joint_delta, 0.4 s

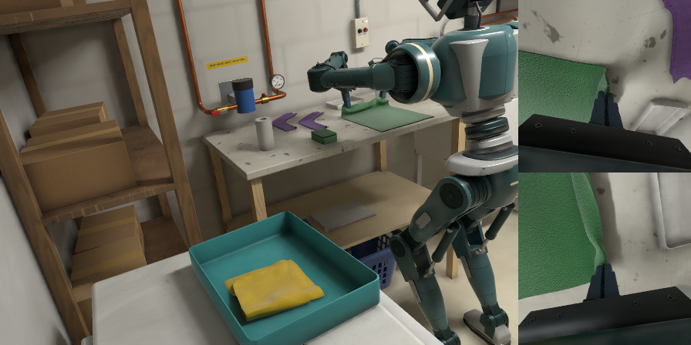R joints 86 25 -83 74 89 -82 -41, 570 -83 943, 10 21 -97, 100 -1 10, 3. L joints 87 29 -84 78 90 -80 -42, 565 109 943, 10 -21 -97, 99 1 10, 3. Torso joints 364. Base. Camera -943 1072 1390, 88 -29 -38, -37 -92 -14

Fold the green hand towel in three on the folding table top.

R504604489766429530662497 L517608478763433539653497 T498 B500500500
